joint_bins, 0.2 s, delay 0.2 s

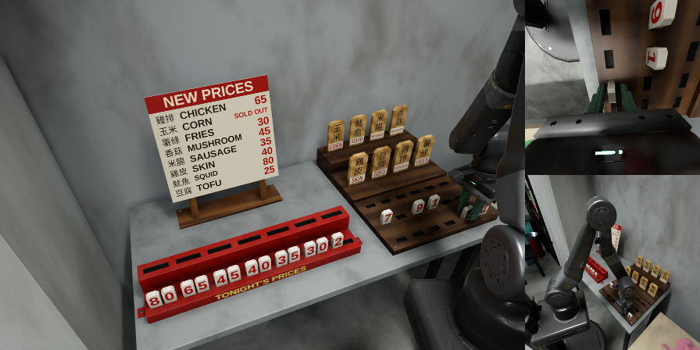R joints 6 39 115 0 25 -118, 394 -103 14, 0 0 -100, 93 36 0, 28. Torso joints 490. Base. Camera -294 399 685, 79 5 -61, 3 -100 -5

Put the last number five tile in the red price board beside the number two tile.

128 128 128 128 128 128 0 128 128 128 128
